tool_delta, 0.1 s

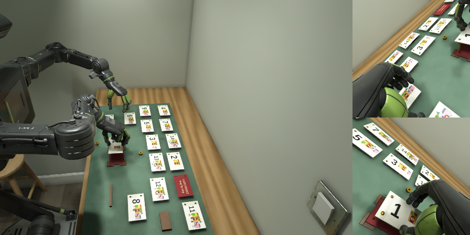R -216 678 853, 0 100 0, 98 0 19, 41, tips 14 19 124, 23 74 125, 6 76 125, -10 43 56, -22 41 51. L -256 661 1103, -5 98 -20, -96 0 27, 60, tips 15 -10 125, 21 -84 126, 4 -84 125, -12 -85 122, -28 -87 109. Base. Camera 1587, 3 53 84, 100 -6 0

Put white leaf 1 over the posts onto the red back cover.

R500500512500500500485t502514498i500495499m500492498r500500500l500500500 L500500500500500500501t500500500i500500499m500500500r500500500l500500500 B500500500
